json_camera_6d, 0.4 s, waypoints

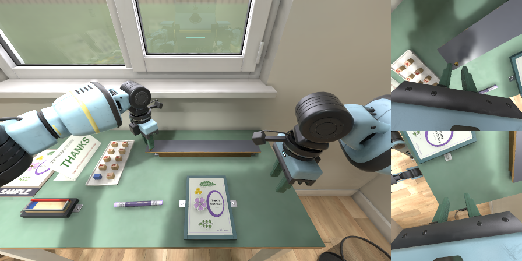R 223 135 394, 0 77 64, 9 -64 76, 36. L -184 51 574, -1 76 64, 71 46 -54, 23. Base. Camera 499, 0 -77 -64
{"right": {"position": [0.223, 0.135, 0.394], "rotation": [-0.996, -0.056, 0.068, 0.088, -0.639, 0.764], "gripper": 0.036}, "left": {"position": [-0.184, 0.051, 0.574], "rotation": [0.706, -0.452, 0.545, 0.708, 0.460, -0.535], "gripper": 0.023}, "base": [0.000, 0.000, 0.000]}

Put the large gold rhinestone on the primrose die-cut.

{"right": {"position": [0.223, 0.135, 0.394], "rotation": [-0.996, -0.056, 0.068, 0.088, -0.639, 0.764], "gripper": 0.036}, "left": {"position": [-0.186, 0.074, 0.591], "rotation": [0.707, -0.452, 0.545, 0.708, 0.461, -0.535], "gripper": 0.023}, "base": [0.000, 0.000, 0.000]}
